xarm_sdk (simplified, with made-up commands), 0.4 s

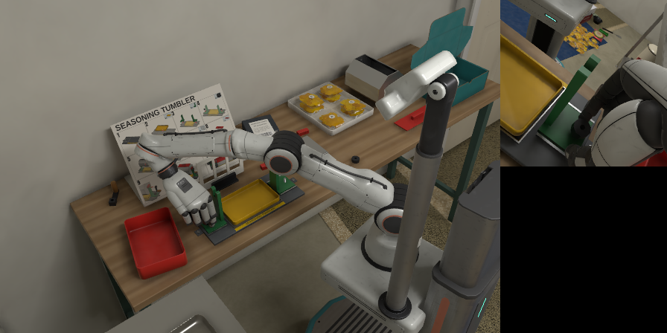R 556 317 43, 0 -12 -99, -100 0 1, 20, tips 21 40 177, 22 100 180, 9 62 103, -14 57 93, -30 56 83. Base. Camera -387 926 1218, 57 -50 -66, -70 -71 -7
arm.set_servo_cartesian([555.5, 317.3, 43.3, 179.7, -6.9, -89.8])
arm.set_gripper_position(123)
arm.move_thumb(21.4, 39.8, 176.7)
arm.move_index(21.6, 99.9, 179.6)
arm.move_middle(9.1, 61.7, 103.4)
arm.move_ring(-13.8, 56.9, 93.3)
arm.move_little(-30.2, 55.8, 83.3)
base.move(0.0, 0.0, 0.0)

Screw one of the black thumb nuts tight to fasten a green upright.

arm.set_servo_cartesian([538.7, 329.7, 42.1, 180.0, -6.9, -89.8])
arm.set_gripper_position(94)
arm.move_thumb(21.5, 39.8, 176.7)
arm.move_index(21.4, 89.6, 177.1)
arm.move_middle(9.0, 61.7, 104.5)
arm.move_ring(-13.8, 56.9, 93.9)
arm.move_little(-30.0, 55.8, 84.5)
base.move(0.2, 0.0, 0.0)
